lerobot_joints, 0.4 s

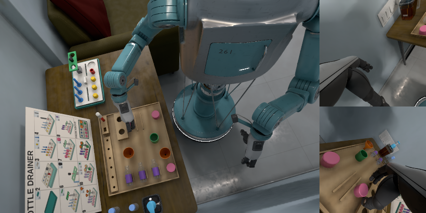R joints -29 17 38 124 49 -66 -43, 277 -437 815, 5 -17 -98, 95 32 0, 50, tips 15 14 124, 24 79 126, 7 79 126. L joints 37 8 -48 107 14 -108 51, 421 37 881, -28 0 -96, -96 0 28, 96, tips 15 12 123, 21 -106 124, 4 -106 125. Torso joints 330. Base. Camera 592 -231 1717, -39 -6 -92, 1 100 -7
{"right_j1.pos": -28.6, "right_j2.pos": 16.8, "right_j3.pos": 37.7, "right_j4.pos": 123.8, "right_j5.pos": 49.5, "right_j6.pos": -65.9, "right_j7.pos": -43.5, "right_grip.pos": 52, "right_thumb_x.pos": 15.1, "right_thumb_y.pos": 14.3, "right_thumb_z.pos": 124.0, "right_index_x.pos": 23.7, "right_index_y.pos": 79.3, "right_index_z.pos": 125.9, "right_middle_x.pos": 6.7, "right_middle_y.pos": 79.3, "right_middle_z.pos": 125.5, "left_j1.pos": 37.1, "left_j2.pos": 7.8, "left_j3.pos": -47.7, "left_j4.pos": 107.2, "left_j5.pos": 13.6, "left_j6.pos": -108.0, "left_j7.pos": 51.0, "left_grip.pos": 100, "left_thumb_x.pos": 15.2, "left_thumb_y.pos": 12.0, "left_thumb_z.pos": 123.1, "left_index_x.pos": 21.2, "left_index_y.pos": -105.6, "left_index_z.pos": 124.2, "left_middle_x.pos": 4.1, "left_middle_y.pos": -106.2, "left_middle_z.pos": 125.3, "t1.pos": 329.8, "forward.pos": 0.0, "left.pos": 0.0, "turn_left.pos": 0.0}

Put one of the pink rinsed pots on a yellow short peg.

{"right_j1.pos": -28.6, "right_j2.pos": 16.8, "right_j3.pos": 37.4, "right_j4.pos": 123.2, "right_j5.pos": 49.7, "right_j6.pos": -65.4, "right_j7.pos": -44.2, "right_grip.pos": 52, "right_thumb_x.pos": 15.2, "right_thumb_y.pos": 14.3, "right_thumb_z.pos": 124.1, "right_index_x.pos": 24.3, "right_index_y.pos": 78.9, "right_index_z.pos": 126.1, "right_middle_x.pos": 6.6, "right_middle_y.pos": 79.5, "right_middle_z.pos": 125.6, "left_j1.pos": 37.1, "left_j2.pos": 7.8, "left_j3.pos": -47.6, "left_j4.pos": 107.2, "left_j5.pos": 13.6, "left_j6.pos": -107.9, "left_j7.pos": 51.0, "left_grip.pos": 100, "left_thumb_x.pos": 15.2, "left_thumb_y.pos": 12.0, "left_thumb_z.pos": 123.1, "left_index_x.pos": 21.2, "left_index_y.pos": -105.6, "left_index_z.pos": 124.2, "left_middle_x.pos": 4.1, "left_middle_y.pos": -106.2, "left_middle_z.pos": 125.3, "t1.pos": 329.9, "forward.pos": 0.0, "left.pos": -0.1, "turn_left.pos": 0.0}
